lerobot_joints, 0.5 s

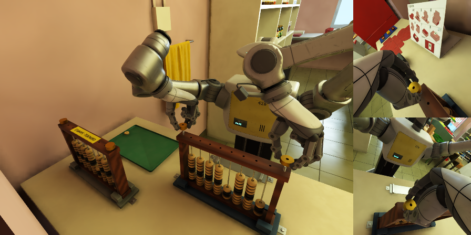R joints 98 49 -48 83 145 -114 -68, 536 -119 265, -1 0 -100, -86 50 1, 21, tips 15 30 134, 26 67 136, 7 68 135, -11 46 60. L joints 144 53 -113 112 119 -102 144, 538 182 264, 0 0 -100, -20 -98 0, 21, tips 15 -30 134, 25 -67 136, 6 -68 135, -11 -46 60. Torso joints 496. Base. Camera 947 169 577, -69 -52 -49, -58 82 -6
{"right_j1.pos": 97.9, "right_j2.pos": 49.0, "right_j3.pos": -47.6, "right_j4.pos": 82.9, "right_j5.pos": 145.0, "right_j6.pos": -113.7, "right_j7.pos": -67.6, "right_grip.pos": 20, "right_thumb_x.pos": 15.2, "right_thumb_y.pos": 30.5, "right_thumb_z.pos": 134.2, "right_index_x.pos": 25.7, "right_index_y.pos": 67.3, "right_index_z.pos": 136.1, "right_middle_x.pos": 6.9, "right_middle_y.pos": 68.1, "right_middle_z.pos": 135.0, "right_ring_x.pos": -10.8, "right_ring_y.pos": 46.5, "right_ring_z.pos": 60.1, "left_j1.pos": 144.4, "left_j2.pos": 53.1, "left_j3.pos": -112.6, "left_j4.pos": 112.0, "left_j5.pos": 119.4, "left_j6.pos": -101.8, "left_j7.pos": 144.5, "left_grip.pos": 20, "left_thumb_x.pos": 15.1, "left_thumb_y.pos": -29.9, "left_thumb_z.pos": 134.3, "left_index_x.pos": 25.4, "left_index_y.pos": -67.0, "left_index_z.pos": 135.6, "left_middle_x.pos": 6.2, "left_middle_y.pos": -67.5, "left_middle_z.pos": 135.2, "left_ring_x.pos": -10.9, "left_ring_y.pos": -46.3, "left_ring_z.pos": 60.1, "t1.pos": 495.6, "forward.pos": 0.0, "left.pos": 0.0, "turn_left.pos": 0.0}

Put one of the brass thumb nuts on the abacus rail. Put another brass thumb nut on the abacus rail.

{"right_j1.pos": 96.3, "right_j2.pos": 49.4, "right_j3.pos": -47.7, "right_j4.pos": 84.9, "right_j5.pos": 144.3, "right_j6.pos": -112.5, "right_j7.pos": -68.0, "right_grip.pos": 6, "right_thumb_x.pos": 16.2, "right_thumb_y.pos": 42.2, "right_thumb_z.pos": 131.3, "right_index_x.pos": 24.3, "right_index_y.pos": 59.3, "right_index_z.pos": 133.8, "right_middle_x.pos": 6.7, "right_middle_y.pos": 63.2, "right_middle_z.pos": 133.1, "right_ring_x.pos": -10.8, "right_ring_y.pos": 45.7, "right_ring_z.pos": 60.8, "left_j1.pos": 144.3, "left_j2.pos": 52.8, "left_j3.pos": -113.7, "left_j4.pos": 113.6, "left_j5.pos": 119.1, "left_j6.pos": -99.9, "left_j7.pos": 145.5, "left_grip.pos": 6, "left_thumb_x.pos": 14.2, "left_thumb_y.pos": -41.1, "left_thumb_z.pos": 131.0, "left_index_x.pos": 24.5, "left_index_y.pos": -61.4, "left_index_z.pos": 134.1, "left_middle_x.pos": 6.1, "left_middle_y.pos": -62.0, "left_middle_z.pos": 133.2, "left_ring_x.pos": -10.9, "left_ring_y.pos": -46.1, "left_ring_z.pos": 59.9, "t1.pos": 496.1, "forward.pos": -0.1, "left.pos": 0.1, "turn_left.pos": 0.0}
